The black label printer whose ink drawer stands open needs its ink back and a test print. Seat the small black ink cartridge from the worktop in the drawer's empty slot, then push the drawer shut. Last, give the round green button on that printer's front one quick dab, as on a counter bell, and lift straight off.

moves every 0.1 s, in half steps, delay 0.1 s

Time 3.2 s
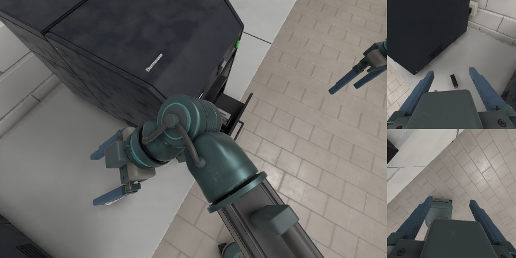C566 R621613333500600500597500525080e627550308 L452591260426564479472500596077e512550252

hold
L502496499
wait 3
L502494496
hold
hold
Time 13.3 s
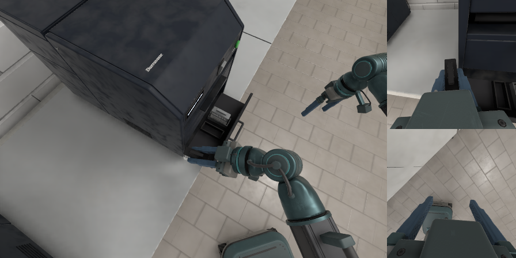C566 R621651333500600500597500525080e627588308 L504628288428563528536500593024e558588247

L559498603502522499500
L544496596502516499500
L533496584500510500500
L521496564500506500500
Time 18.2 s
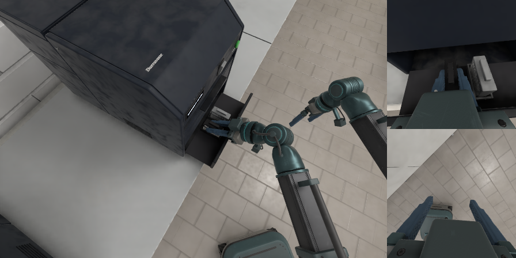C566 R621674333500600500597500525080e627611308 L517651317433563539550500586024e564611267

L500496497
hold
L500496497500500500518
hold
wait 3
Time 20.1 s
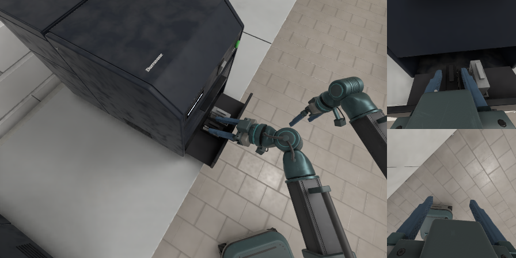C566 R621674333500600500597500525080e627611308 L520643315425550544550500586042e571611262

L572450463511500519465
L586474456
L587500457499500498472
L561532469491500484500
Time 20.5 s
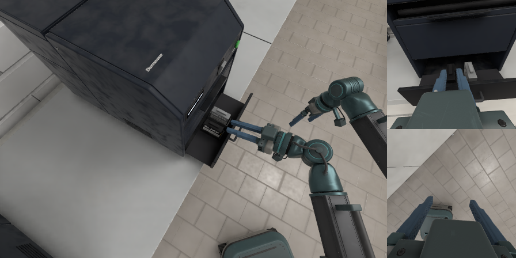C566 R621674333500600500597500525080e627611308 L537634307420536547550500586006e589611251

L528552485485500476500
L492548503487500478500
L468532518491500484500
L459514522
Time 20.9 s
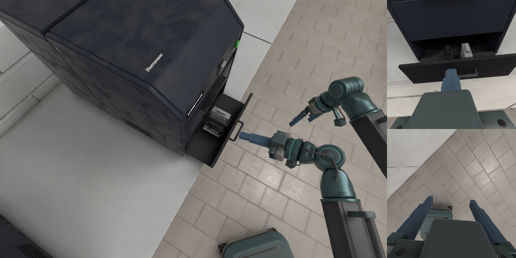C566 R621674333500600500597500525080e627611308 L541644306426551543550500586000e586611253

R499496498 L459504522498500497500
L457498523
L451496528
L447496528
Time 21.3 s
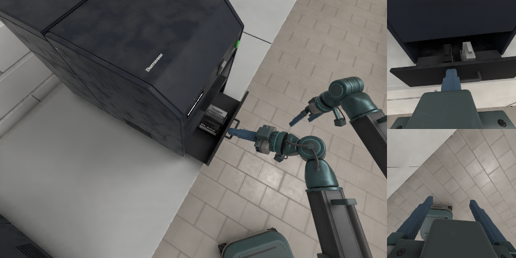C566 R621674333500600500597500525080e627611308 L532645311427553543550500586000e578611259

L445496530
L445496530
R502496499 L447496528
L459496522
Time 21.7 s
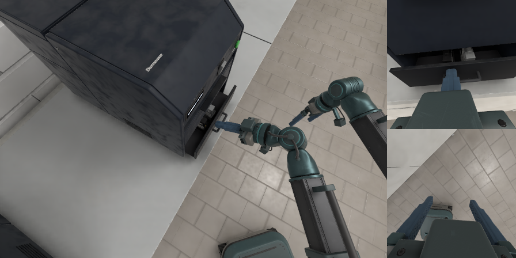C566 R621674333500600500597500525080e627611308 L520645318427553542550500586000e568611266

L473496514
L488494504
hold
hold
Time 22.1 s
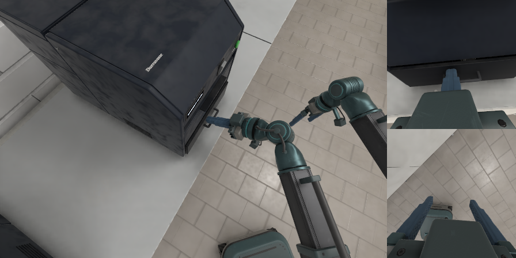C566 R621674333500600500597500525080e627611308 L515645320427553543550500586000e565611268

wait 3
L502496499
L503496500
hold
hold
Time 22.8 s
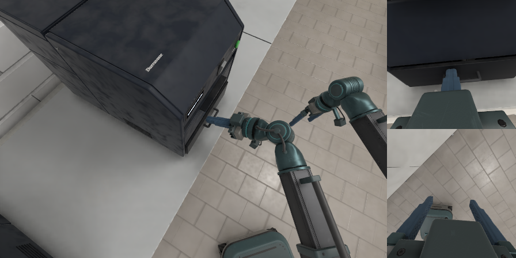C566 R621674333500600500597500525080e627611308 L515645321427553543550500586000e566611268

hold
L499496498
L496496501
L492496503
L490496503
L490496503
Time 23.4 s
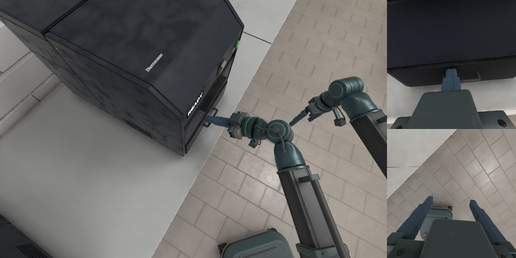C566 R621674333500600500597500525080e627611308 L514645321427553543550500586000e565611269

L492496503
L492494503
L488496504
L499498498
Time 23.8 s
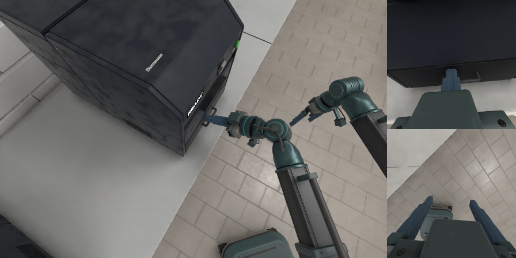C566 R622674333500600500597500525080e627611308 L514645322427553543550500586000e564611270

L499496498
L499496498
hold
hold
hold
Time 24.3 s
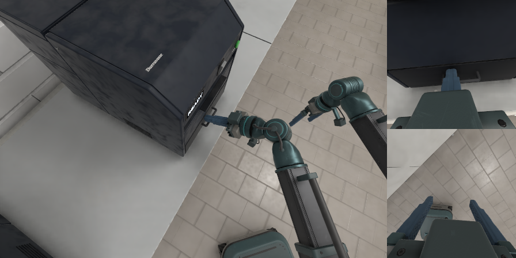C566 R621674333500600500597500525080e627611308 L514645322427553543550500586000e564611270

hold
L508494497
L520494498500502500500
L544496500500508500500
L564498511500514500500
L573502536499520498500
